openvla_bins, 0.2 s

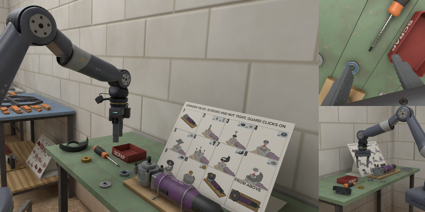R -161 117 934, -5 98 18, 4 -18 98, 63. Camera 411, 6 -98 -17

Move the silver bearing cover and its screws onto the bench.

152 131 101 129 90 121 146
